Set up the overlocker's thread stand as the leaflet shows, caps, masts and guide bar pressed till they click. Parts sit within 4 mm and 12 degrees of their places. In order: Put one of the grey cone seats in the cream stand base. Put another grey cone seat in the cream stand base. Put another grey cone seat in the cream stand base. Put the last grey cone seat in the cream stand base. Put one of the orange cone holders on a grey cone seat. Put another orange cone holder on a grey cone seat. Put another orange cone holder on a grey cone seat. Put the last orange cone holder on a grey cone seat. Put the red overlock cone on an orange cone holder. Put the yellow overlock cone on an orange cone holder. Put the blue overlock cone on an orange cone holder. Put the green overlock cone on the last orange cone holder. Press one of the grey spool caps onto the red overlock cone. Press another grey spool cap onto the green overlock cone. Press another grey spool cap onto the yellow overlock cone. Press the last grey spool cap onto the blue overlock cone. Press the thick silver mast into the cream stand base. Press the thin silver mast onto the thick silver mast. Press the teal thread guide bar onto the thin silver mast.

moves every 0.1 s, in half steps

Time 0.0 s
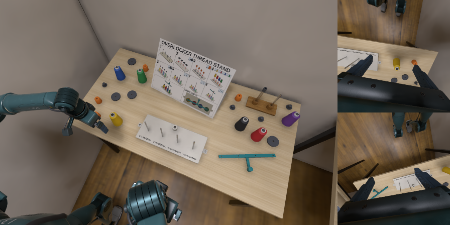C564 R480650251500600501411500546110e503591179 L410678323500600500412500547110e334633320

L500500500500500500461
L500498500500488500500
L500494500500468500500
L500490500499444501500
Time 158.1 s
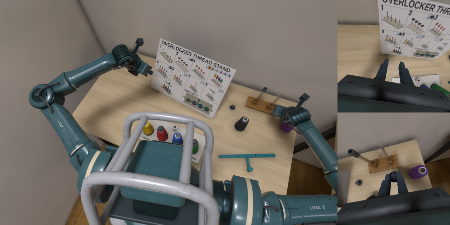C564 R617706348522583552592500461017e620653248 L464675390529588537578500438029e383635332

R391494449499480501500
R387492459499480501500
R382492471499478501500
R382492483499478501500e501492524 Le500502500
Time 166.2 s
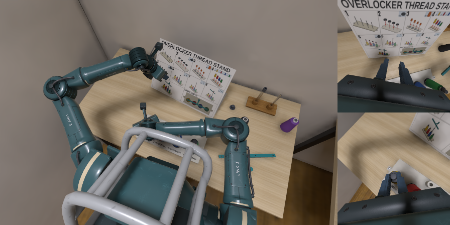C564 R456705339476582551590500544017e544653305 L482675383535588531566500425029e392635340

hold
hold
hold
hold
hold
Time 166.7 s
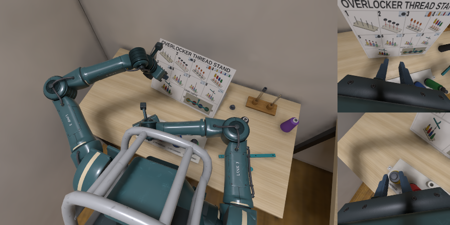C564 R455705339475583550590500545029e544653305 L482675383535588531566500425029e392635340

R508474500
R523454501499502499504
R558460500499504499500
R592486501497508497500
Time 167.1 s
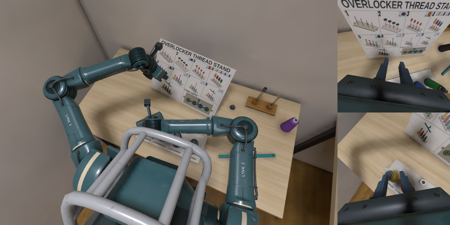C564 R464698339476583550590500543033e549649304 L482675383535588531566500425029e392635340

R613500503496514498500
R617506502493516498500
R616510503492518497500
R616512509492518497500
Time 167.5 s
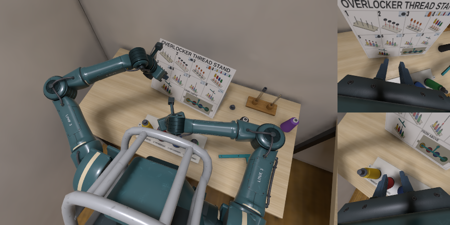C564 R485699340482585549594500533033e568649297 L482675383535588531566500425029e392635340

R613514514493518496500e575496457
R611518519493518496500
R611520524492518497500
R611522530493518498500
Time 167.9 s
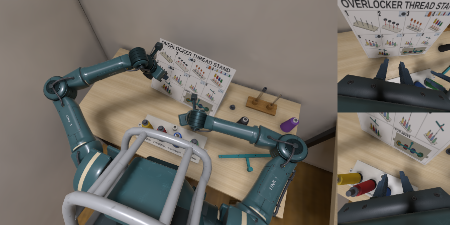C564 R511703344491588546598500519033e583650288 L482675383535588531566500425029e392636340

R608524533493518498500
R605526535493518498500
R607526537493518498500
R607526537493518498500
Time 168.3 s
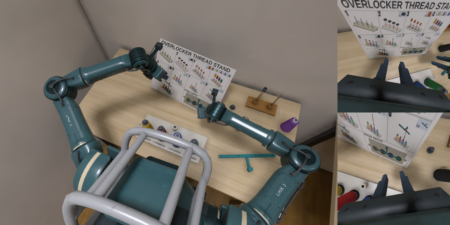C564 R533708352497591542600500507033e591653280 L482675383535588531566500425029e392636340

R607524537493518498500
R604526537493518498500e513502485
R604526537494518500500
R605524538494518500500
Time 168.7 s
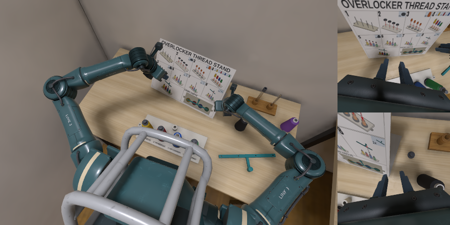C564 R555713360503593537600500494033e594654277 L482675383535588531566500425029e392635340

R605528538493518501500
R598530542493518501500
R575542550494518500500
R548550556496516498500
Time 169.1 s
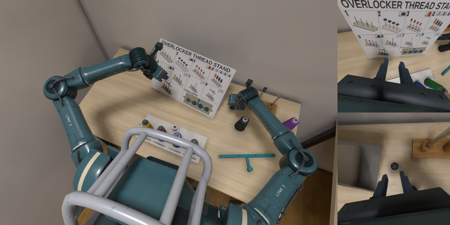C564 R573721369506595532598500481033e592658279 L482675383535588531566500425029e392635340

R520552547496512498500
R502542531497510500500
R494528517
R496514507
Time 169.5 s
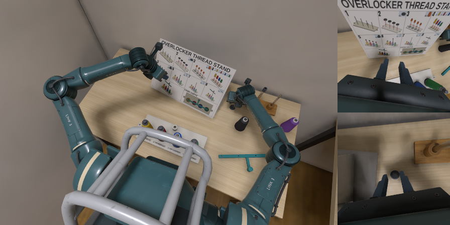C564 R575729375508595529597500475033e584663286 L482675383535588531566500425029e392635340

R499506501
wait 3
R500500500
hold
hold
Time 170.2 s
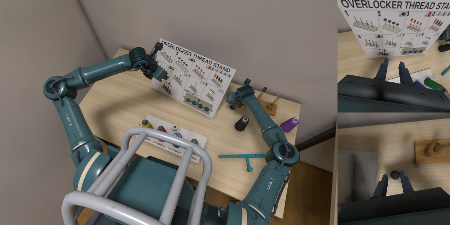C564 R574729375508595530597500476033e584664286 L482675383535588531566500425029e392635340

R500520494
R500536492
R499540493500498500500
R499530499500498500467
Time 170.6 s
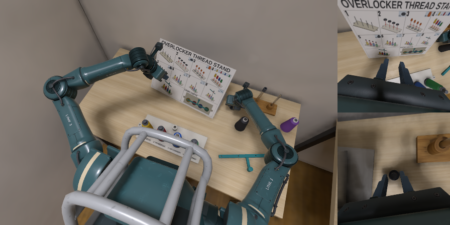C564 R574736374508595530597500476033e584666286 L482675383535588531566500425029e392635340

R499518499
R500508500
hold
hold
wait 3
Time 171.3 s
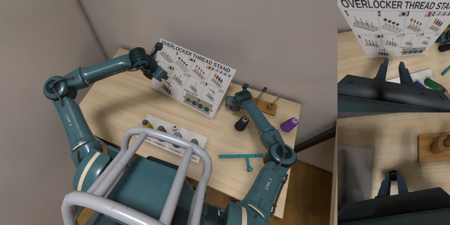C564 R574737374508595530597500476018e583668286 L482675383535588531566500425029e392635340

R495478489500502500500
R485454476
R467440457500504500500
R445444439499506501500
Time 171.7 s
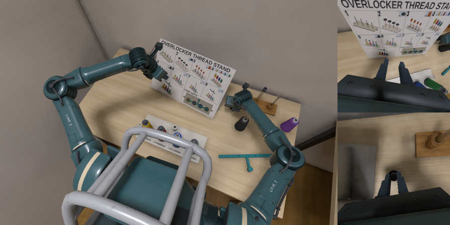C564 R571730369508595530597500475018e588663282 L482675383535588531566500425029e392635340

R425450436499506501500
R414454441499506501500
R407456445499506501500
R407456448500508500500e493472510
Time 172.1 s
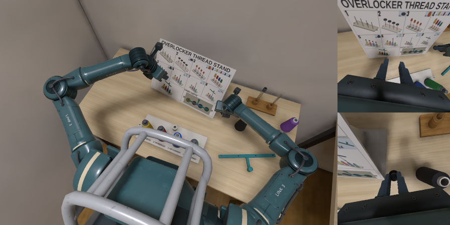C564 R557721358509595530596500471018e592658279 L482675383535588531566500425029e392635340

R404458448500508500500e485468519
R405458449500506500500
R405460449499506501500
R407456451499508501500
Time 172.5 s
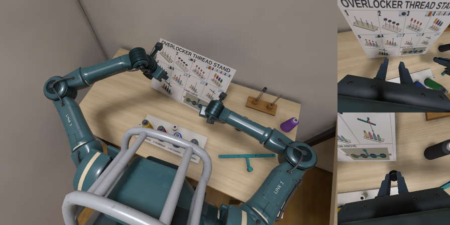C564 R535711346511595530594500466018e588652283 L482675383535588531566500425029e392636340

R404460448499508501500
R405464446500506500500
R404466445500506500500
R405470446500506500500
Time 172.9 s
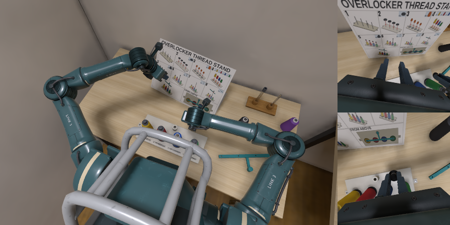C564 R515703334512595529592501461018e579648291 L482675383535588531566500425029e392636340

R408472447
R414476450
R432488460
R454502472
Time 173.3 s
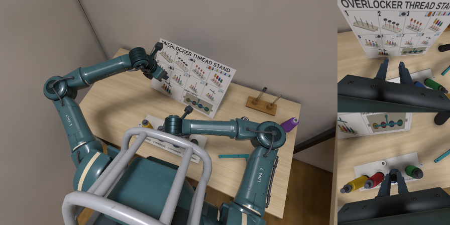C564 R498698324512595529592500460018e565645298 L482675383535588531566500425029e392636340

R478508485499502501500
R493508496
hold
hold
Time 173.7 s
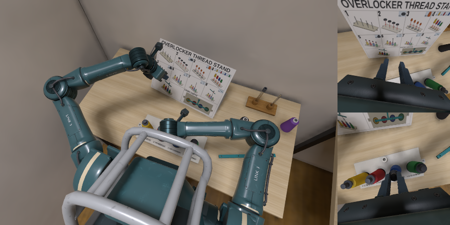C564 R495700322512595528591501459018e563646299 L482675383535588531566500425029e392636340

R500502500
hold
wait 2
R500502500
R501506499
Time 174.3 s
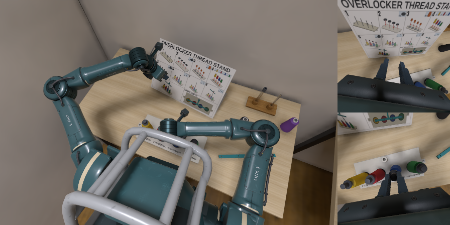C564 R495700322512595528591501459018e563646299 L482675383535588531566500425029e392636340

R501510499
R501510499
R500510500
R500512500
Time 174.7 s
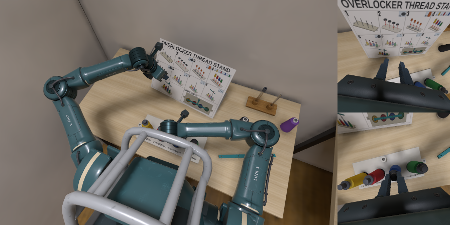C564 R495702322512595528591501459018e563647299 L482675383535588531566500425029e392636340

R500512500
R500512500
R500512500
R500512500
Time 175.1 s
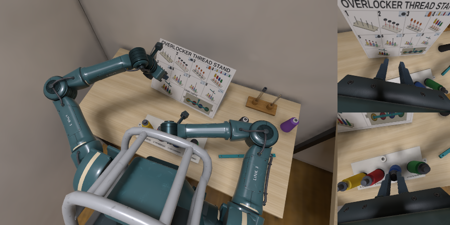C564 R495705322512595528591501459018e563648299 L482675383535588531566500425029e392636340

R500512500
R500512500
R500514500
R500518500
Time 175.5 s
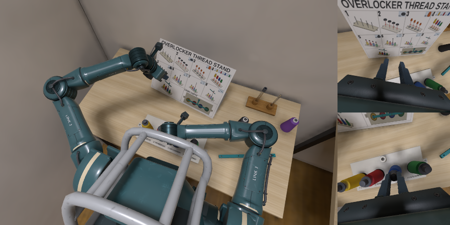C564 R495706322512595529591501459018e563649299 L482675383535588531566500425029e392635340

R500522500
R500500500500500500500
hold
hold
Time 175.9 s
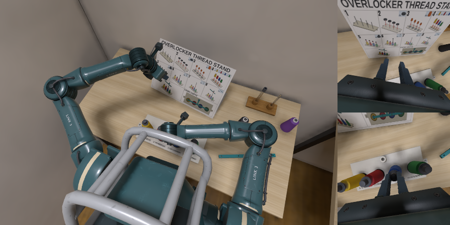C564 R495706322512595529591501459018e563649299 L482676383535588531566500425029e392636340

hold
hold
hold
R500500500497498500512
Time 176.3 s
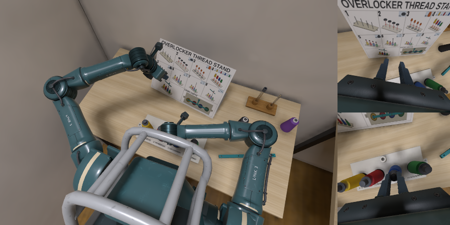C564 R495706322512595529591501459018e563649299 L482675383535588531566500425029e392636340

hold
R500500500500500500500
hold
hold
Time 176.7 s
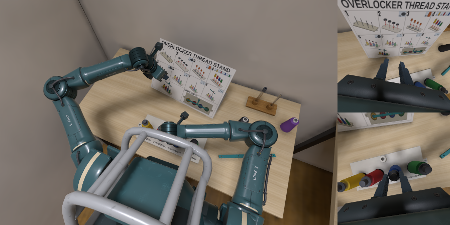C564 R495706322512595529591500459030e563649299 L482675383535588531566500425029e392636340

hold
R504472502
R513444507500500500503
R543434522501500499500
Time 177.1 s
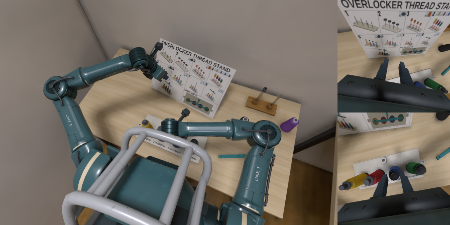C564 R496700322512595529591500459033e564646299 L482675383535588531566500425029e392636340

R573446539503500497500
R596464549504500499500
R602482552504500499500
R605492555504500499500
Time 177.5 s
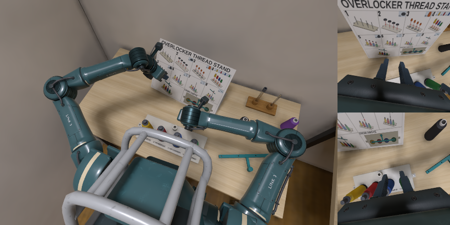C564 R516692333513594532591501459033e578643291 L482675383535588531566500425029e392636340

R603496554504500496500
R606496554504500496500
R606496554504500499500
R606498554504500499500
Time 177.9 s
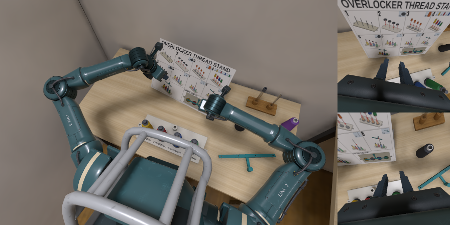C564 R538691345515593534591501459033e589644282 L482675383535588531566500425029e392636340

R605498555506500497500
R605496555
R606496554506500497500
R606496554
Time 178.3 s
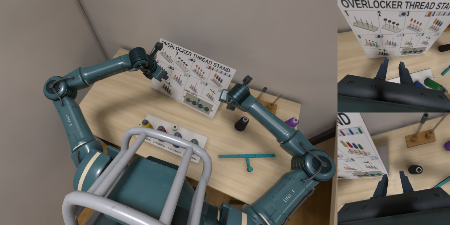C564 R560690356516591537592500460033e595646275 L482675383535588531566500425029e392636340

R603496554504500496500
R603496554506500497500e503498497
R605496555506500497500
R606494554506500497500
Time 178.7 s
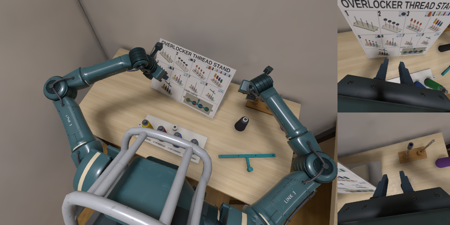C564 R582689367517590540591500460033e596647274 L482675383535588531566500425029e392636340

R602496555
R598498554506500497500
R593500549
R571510537
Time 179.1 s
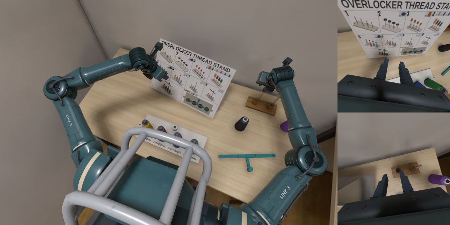C564 R603689378518589542591500460033e592648279 L482675383535588531566500425029e392636340

R543522525504500499500
R517522515
R503512506
R497504503
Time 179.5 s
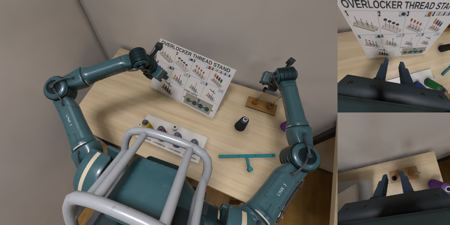C564 R606693380519588543592500460033e590650282 L482675383535588531566500425029e392636340

hold
hold
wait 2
R497516497
R495532494
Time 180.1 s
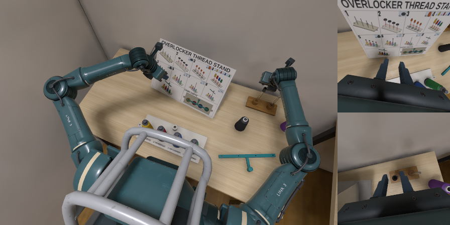C564 R606694380519588543591500460033e590651282 L482675383535588531566500425029e392636340

R496542496
R499536499499500499500
R500530500
R500522500500500500468
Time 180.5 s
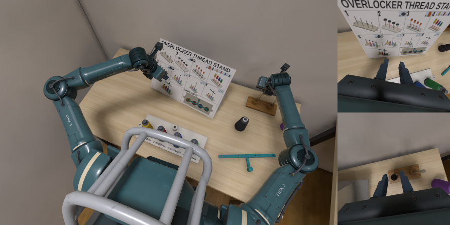C564 R605701380519588542591500460033e590654281 L482675383535588531566500425029e392636340

R500512500
R500506500
hold
hold
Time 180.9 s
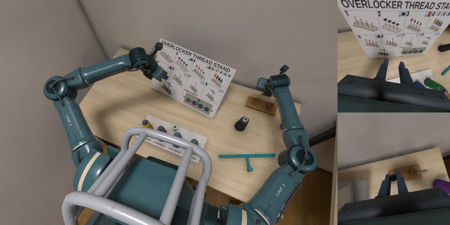C564 R605703380519588543591500460017e590655281 L482675383535588531566500425029e392636340

hold
hold
R500476500
R499446499
R489416497
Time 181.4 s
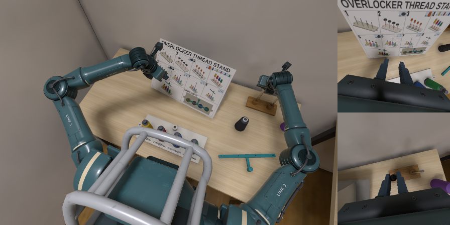C564 R605696379519588543591500460017e590653281 L482675383535588531566500425029e392636340

R472412491
R442432483
R414462474
R399486469
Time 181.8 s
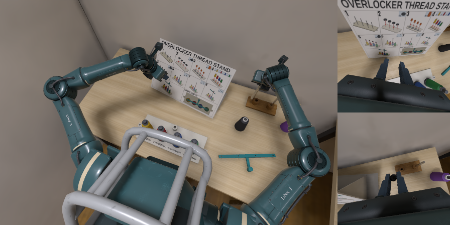C564 R592684375520588543591500460017e592646278 L482675383535588531566500425029e392636340

R398498465
R395506465
R395508465
R395508467
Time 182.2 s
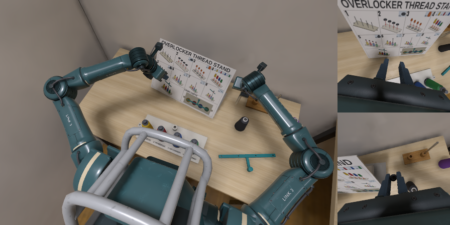C564 R570685368519588543591500460017e593645277 L482675383535588531566500425029e392636340

R395508467499500501500e484490518
R395508467e480490522
R396508466e477488522
R395508465e469492529
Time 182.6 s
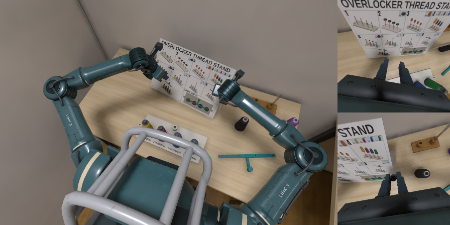C564 R548687361519588543591500459017e589643281 L482676383535588531566500425029e392635340

R396506466
R396504466
R396508466
R396506466
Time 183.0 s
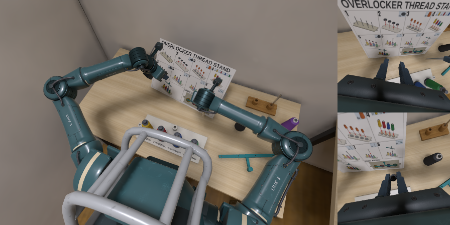C564 R527688353519588543591500459017e581642288 L482675383535588531566500425029e392635340

R398506467
R395506467
R396506466
R400508468
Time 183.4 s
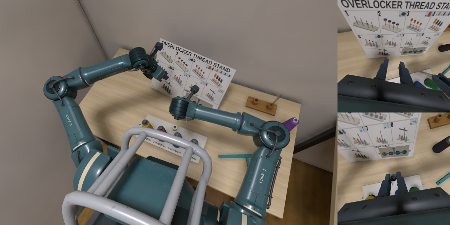C564 R505689346519589542591500459017e568642297 L482675383535588531566500425029e392636340

R409512471
R433520478
R459526486
R483522494
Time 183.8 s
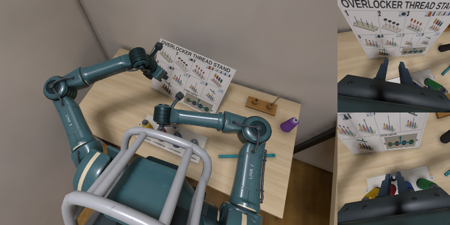C564 R493693342519589542591500459017e556643301 L482675383535588531566500425029e392636340

R494514497
hold
R500504500
hold
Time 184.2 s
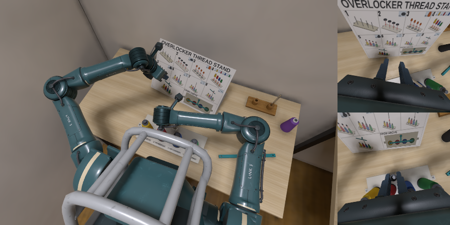C564 R493695342519589542591500460017e556644302 L482675383535588531566500425029e392636340

hold
hold
R500498500
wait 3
R499502501
R496506501501500499500
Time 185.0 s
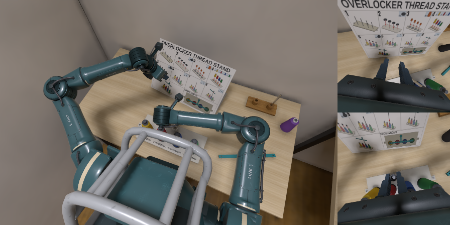C564 R493695342519589542591500459017e555644302 L482675383535588531566500425029e392636340

R496510501500500497500
R497510500
R499510501
R500512500
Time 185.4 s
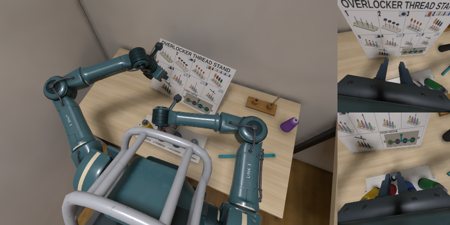C564 R492697342520588542591499459017e554645302 L482675383535588531566500425029e392636340

R500512500
R500512500
R500512500
R500512500
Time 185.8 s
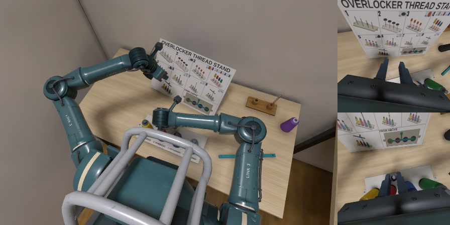C564 R492700342520588542591499459017e554646302 L482675383535588531566500425029e392636340

R500512500
R500512500
R500510500
R500510500
